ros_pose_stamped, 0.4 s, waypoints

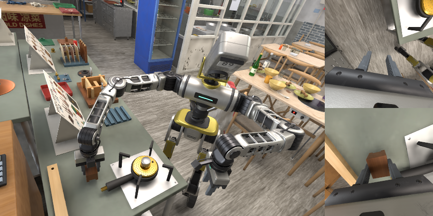R 553 -372 863, 0 0 -100, -68 73 0, 47. L 516 101 1019, 0 0 -100, -94 -35 0, 42. Base. Camera 959 -19 1603, -80 -18 -58, -33 93 16
right_pose: {position: {x: 0.5529, y: -0.3718, z: 0.8626}, orientation: {x: -0.368, y: 0.930, z: -0.002, w: 0.001}}
right_gripper: {position: 0.0470}
left_pose: {position: {x: 0.5155, y: 0.1014, z: 1.0189}, orientation: {x: -0.820, y: 0.572, z: -0.002, w: 0.001}}
left_gripper: {position: 0.0423}
base: {forward: 0.0000, left: 0.0000, turn_left: 0.000}

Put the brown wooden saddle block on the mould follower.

right_pose: {position: {x: 0.4958, y: -0.4096, z: 0.9354}, orientation: {x: -0.375, y: 0.927, z: -0.003, w: 0.003}}
right_gripper: {position: 0.0371}
left_pose: {position: {x: 0.5153, y: 0.1013, z: 1.0193}, orientation: {x: -0.820, y: 0.572, z: -0.002, w: 0.002}}
base: {forward: -0.0002, left: 0.0000, turn_left: 0.000}
